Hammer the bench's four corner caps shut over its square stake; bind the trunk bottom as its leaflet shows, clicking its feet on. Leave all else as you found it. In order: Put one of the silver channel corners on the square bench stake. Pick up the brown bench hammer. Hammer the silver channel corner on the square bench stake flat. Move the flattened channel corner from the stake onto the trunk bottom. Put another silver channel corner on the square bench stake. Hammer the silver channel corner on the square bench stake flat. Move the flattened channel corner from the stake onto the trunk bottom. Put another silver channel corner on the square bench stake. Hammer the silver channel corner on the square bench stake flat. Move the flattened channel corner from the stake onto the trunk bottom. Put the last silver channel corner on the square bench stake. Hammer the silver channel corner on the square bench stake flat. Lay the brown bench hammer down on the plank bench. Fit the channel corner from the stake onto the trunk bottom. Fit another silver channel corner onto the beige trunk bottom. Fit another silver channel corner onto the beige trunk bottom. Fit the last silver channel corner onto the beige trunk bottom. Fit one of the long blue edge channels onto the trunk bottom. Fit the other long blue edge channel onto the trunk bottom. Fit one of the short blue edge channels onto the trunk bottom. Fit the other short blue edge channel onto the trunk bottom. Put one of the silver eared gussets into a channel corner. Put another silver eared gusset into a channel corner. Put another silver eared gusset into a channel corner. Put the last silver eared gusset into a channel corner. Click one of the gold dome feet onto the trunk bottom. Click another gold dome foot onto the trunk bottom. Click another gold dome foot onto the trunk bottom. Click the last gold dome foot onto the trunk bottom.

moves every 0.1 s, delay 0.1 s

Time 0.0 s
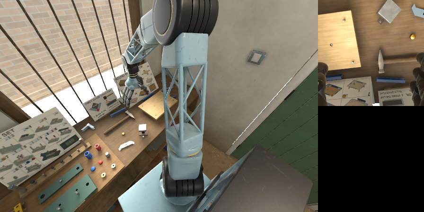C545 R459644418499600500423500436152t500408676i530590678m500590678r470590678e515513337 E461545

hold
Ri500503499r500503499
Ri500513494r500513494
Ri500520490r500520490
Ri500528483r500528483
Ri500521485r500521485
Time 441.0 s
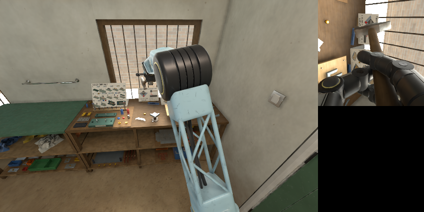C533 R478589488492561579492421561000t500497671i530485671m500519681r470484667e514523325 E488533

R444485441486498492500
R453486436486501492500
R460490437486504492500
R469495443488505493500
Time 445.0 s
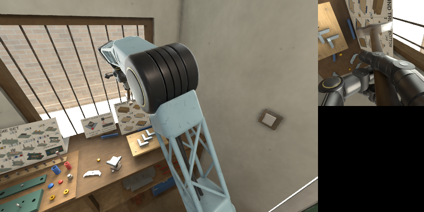C533 R449584443513586550480453586000t500499670i530487672m500521681r470484667e504521308 E488533

B558503556
B549502547
B538502536
R502497498 B526501525
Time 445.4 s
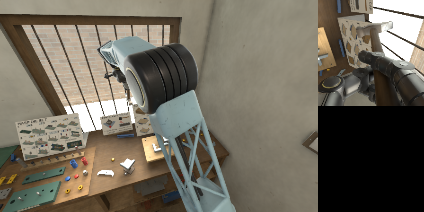C533 R449584443513585550480453586000t500499670i530487672m500521681r470484667e502521310 E488534

R501497498 B513501511
R504497500
Ri500515506m500479492
hold
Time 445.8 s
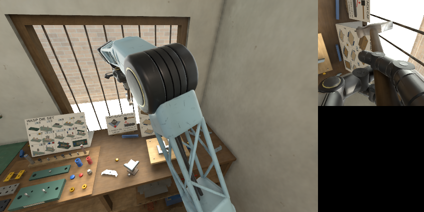C533 R450584443513585550480452586000t500499670i530487672m500521681r470484667e502521311 E488533

hold
hold
hold
hold
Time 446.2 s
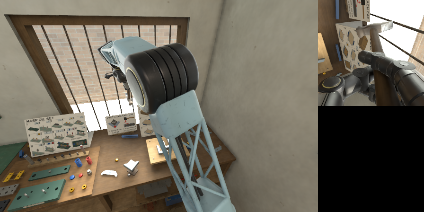C533 R450584443513585550480452586000t500499670i530487671m500521681r470484667e502521311 E488533

Ri500516508
hold
hold
R502503497501494498500 B500500500
R504508495500487494500
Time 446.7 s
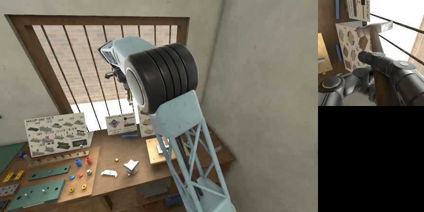C533 R450585443513585551477453585000t500499670i530487671m500521681r470484667e503520310 E488533

R507512493500480491500
R508514492500476490500
R508517492499474489500
R507517492499473490500
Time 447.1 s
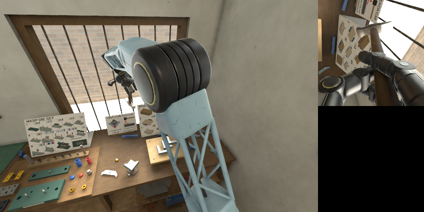C533 R452591441510584553449459576000t500499670i530487671m500521681r470484667e507518308 E488533

R506518493498473490500
R507517493498473491500
R505517494497473492500
R504517495497472492500
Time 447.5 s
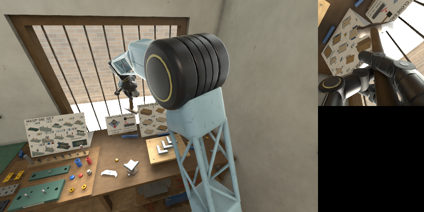C533 R455600438501585552416473547000t500499670i530487672m500521681r470484667e514516307 E488533

R504517495497472493500
R504518495496472493500
R503519495496472494500
R502519496495471495500
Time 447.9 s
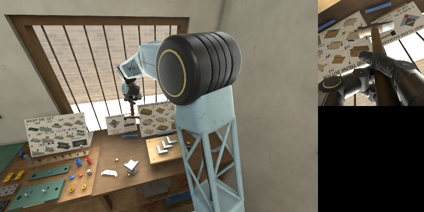C533 R456607436493588547402484515000t500500670i530488672m500521682r470484667e518515308 E488533

R502519496495471496500
R501519497494471496500
R500519497495471496500
R500519496496471497500t500514489i500513506m500476491
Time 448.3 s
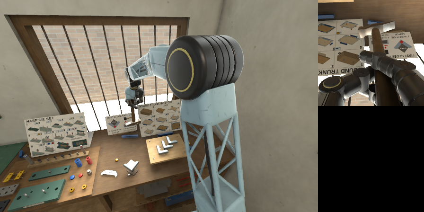C533 R456617435482592534405492470000t500500670i530488672m500522682r470484667e524517316 E488533

R500520495497471499500t500514490m500477492
R500520495498471500500
R499521496499470500500
R498521495499470500500m500476491
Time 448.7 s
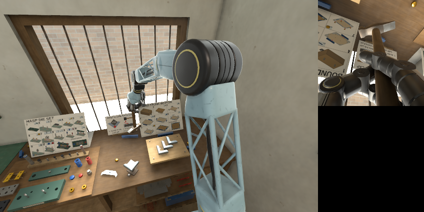C533 R455626433473594522425494434000t500500669i530489672m500522682r470484667e529519324 E488533

R498520495499470500500
R498520495499471501500
R498520496499471501500
R497520496499470500500e507518529
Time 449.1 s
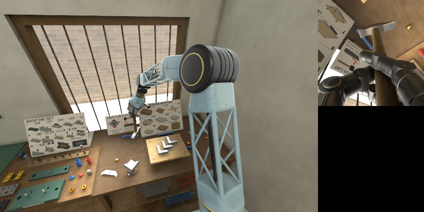C533 R454634431467594511453494412000t500500669i530489672m500522682r470483667e533523332 E488533

R497521496500470500500e505519530
R497521496500473500500
R499522497499480500500
R499525498499488500500i500511506
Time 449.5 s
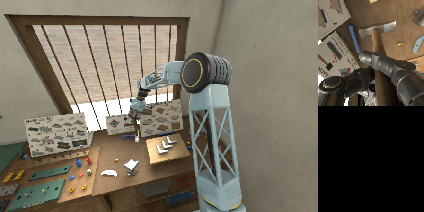C533 R453643429466594497492494401000t500500669i530489672m500522682r470483667e536530343 E488533

R499529499498495500500
R500531499
R501531499
R501529499
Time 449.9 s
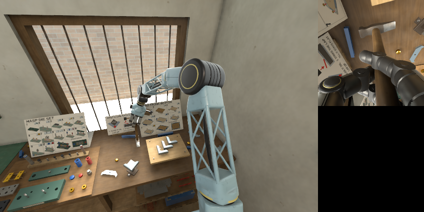C533 R452658429466594493499492400000t500500669i530489673m500522682r470483667e536537352 E488533

R501522499
R501516500
R500512500t500513491i500510505m500475491r500501500
R500513499500500499500t500510493i500508503m500482494r500501500
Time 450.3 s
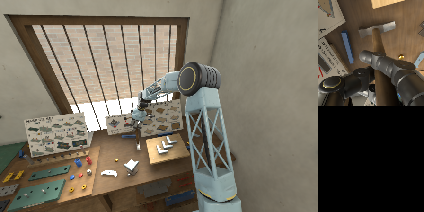C533 R452666429466594493499492400000t500500669i530489673m500522682r470484667e536540356 E488533

R501510499t500503498i500503501m500494498r500499500
R501508498t500499500i500501501m500501500r500499500
R501511498i500502501r500500499
R500514498i500504502m500501500r500501500
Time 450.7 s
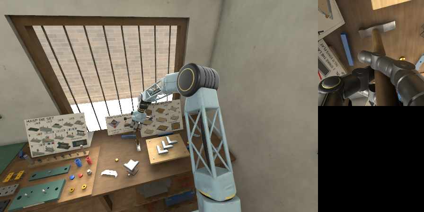C533 R452669429466594494499493400003t500498670i530485670m500525682r470484667e535541357 E488533

R499514497t500499500i500506503r500502500e496504503
R500512496t500498500i500510504m500502500r500504501
R499512496t500490502i500519506m500502498r500513504
R499511497t500481504i500529507m500503496r500531508
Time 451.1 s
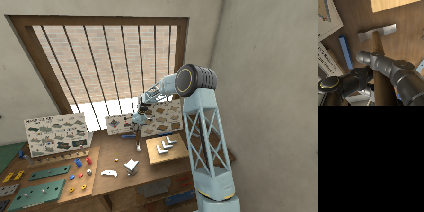C533 R453672428467594494499493400007t500496671i530485669m500526682r470488668e534542357 E488533

R499509497t500473505i500540508m500504496r500531508
R499506498t500492503i500531506m500494496r500527507
Rt500497501i500533505m500494497r500521504
Rt500499501i500532505m500495498r500519503
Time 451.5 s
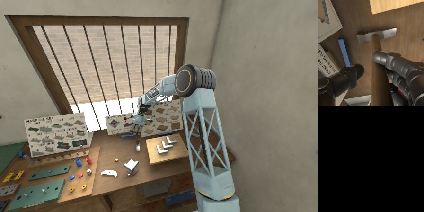C533 R452674428468595494499494400030t500477675i530512674m500529678r470521677e533542358 E488533

Rt500493501i500534504m500498498r500517501
Rt500490500i500516501m500503498r500515499
Rt500488500i500497500m500508499r500513498
Rt500488500i500493500m500513500r500511498
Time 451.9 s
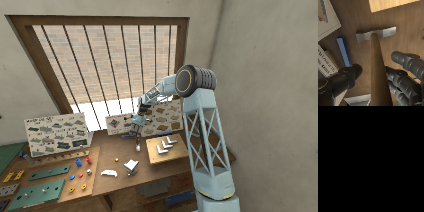C533 R452674427467594494499493400039t500469676i530543678m500531676r470543678e534543358 E488533

Rt500488500i500497499m500513501r500510498
Rt500488500i500504500m500512502r500509499
Rt500487500i500508500m500510501r500509499
Rt500487500i500510500m500510501r500510499
